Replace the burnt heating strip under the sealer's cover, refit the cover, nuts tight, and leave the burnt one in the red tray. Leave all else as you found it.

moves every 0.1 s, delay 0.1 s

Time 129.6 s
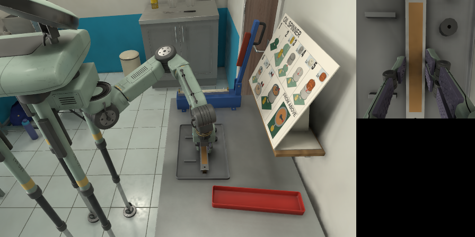C539 R514686430501595531600500495032e481613494

R500500500500500500493
hold
hold
hold
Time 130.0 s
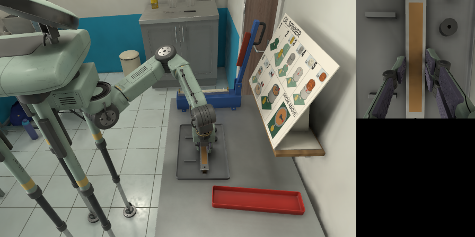C539 R514686430501595531600500495032e481613494

hold
R500492500
R500483501
R500476503
R500474505500501500500
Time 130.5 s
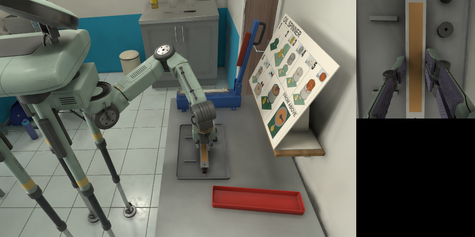C539 R514681430502595531600500495032e481611494

R501476511500505500500
R501479518500510500500e483491514
R501482528500514500500e476493522
R501484537500517500500e470498528
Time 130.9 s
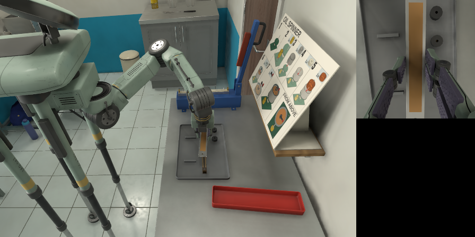C539 R515671436505595530599500485032e475607499

R501484542500519500500e465502531
R502485544501519500500e463504530
R501487540501519500500e465507527
R501489537501520500500e467509524
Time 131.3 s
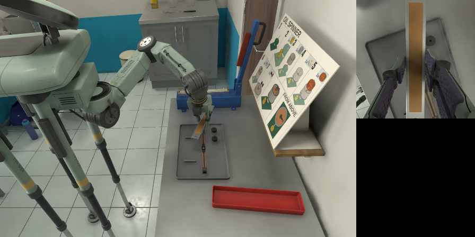C539 R516665454513595528591499459032e461608512

R501490533501520500500e469510521
R502492530500519501500e472512518
R502492530500519501500e472512516
R501492531500519500500e471513515
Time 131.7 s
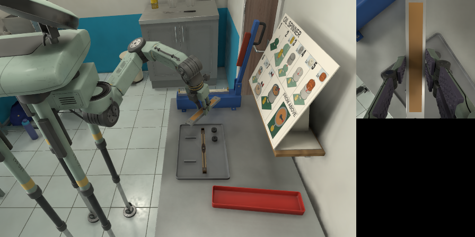C539 R517661468520595523575500434032e448613522

R501492531500519499500e472514513
R501493530501519500500
R501494529501519500500
R501494530500519500500
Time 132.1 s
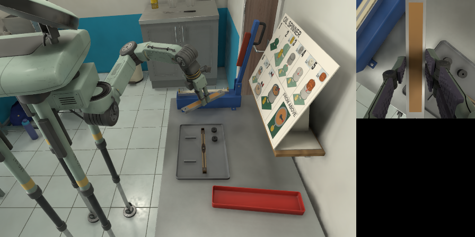C539 R517657481526595516553500415032e436619528

R501494534500519500500e476515508
R501494537500519500500e478513506
R501494541501519500500e478515506
R501495541501519499500e483515504
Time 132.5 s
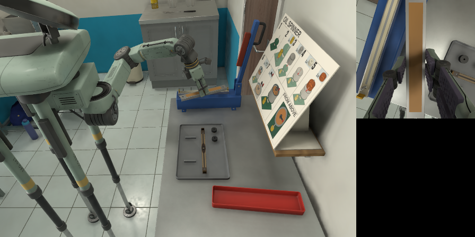C539 R518655496529595508527499404032e426626532

R501496540501518500500e487512503
R501497536500517500500e491510502
R501501526500513500500
R500506517501509500500
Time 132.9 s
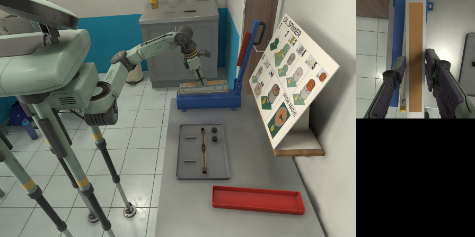C539 R519653513531595500502499400032e421631533

R500512509501505500500
R500515505
R500516502
R500514500
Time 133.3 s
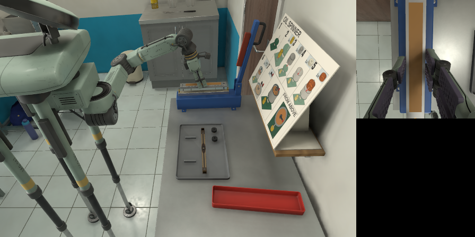C539 R519660516531595498496500400032e419637534

R500508499
hold
hold
R500500500
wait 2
R500501500
